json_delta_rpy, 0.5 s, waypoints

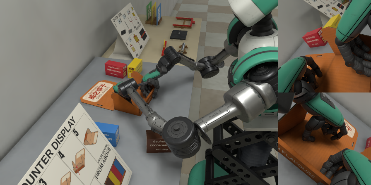R 461 -52 19, -11 6 -99, 99 -4 -11, 15, tips 16 36 123, 22 66 125, 4 65 125, -13 62 121, -26 64 109. L 565 -13 8, 3 -27 -96, -54 81 -25, 30, tips 17 -15 108, 16 -77 108, 6 -44 74, -10 -41 66, -21 -39 60. Base. Camera 271 911 683, 21 -81 -55, -97 -24 -1

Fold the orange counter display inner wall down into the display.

{"right": {"position": {"x": 0.4, "y": -1.1, "z": -2.4}, "rotation": {"roll": 0.1, "pitch": 0.2, "yaw": -0.2}, "grip": 0.00, "thumb": {"thumb_x": 3.0, "thumb_y": 31.2, "thumb_z": -15.4}, "index": {"index_x": -1.0, "index_y": -17.5, "index_z": -6.0}, "middle": {"middle_x": 0.6, "middle_y": -11.2, "middle_z": -4.2}, "ring": {"ring_x": 0.5, "ring_y": -5.2, "ring_z": -1.6}, "little": {"little_x": -1.5, "little_y": -0.5, "little_z": 0.0}}, "left": {"position": {"x": -2.5, "y": 0.3, "z": -18.5}, "rotation": {"roll": -0.7, "pitch": 0.2, "yaw": 0.0}, "grip": 0.39, "thumb": {"thumb_x": 0.5, "thumb_y": 8.0, "thumb_z": -0.5}, "index": {"index_x": -0.3, "index_y": 0.5, "index_z": -0.4}, "middle": {"middle_x": 0.0, "middle_y": 0.0, "middle_z": 0.1}, "little": {"little_x": -0.3, "little_y": 0.0, "little_z": 0.1}}}
